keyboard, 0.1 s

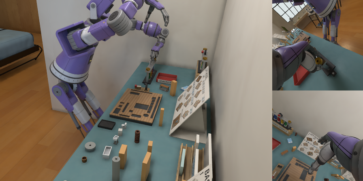R 125 248 1283, 0 100 0, 97 0 -26, 96, tips 15 -12 123, 21 106 124, 4 106 125, -13 107 122. L 186 633 1760, 1 100 -1, 58 0 82, 22, tips 16 -28 124, 23 -66 125, 6 -65 125, -10 -43 56. Base. Camera 1552, 3 47 88, 100 -6 0

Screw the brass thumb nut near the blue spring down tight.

L> e7 x15 thumb -1 4 2 index 0 -2 1 middle 0 -2 1
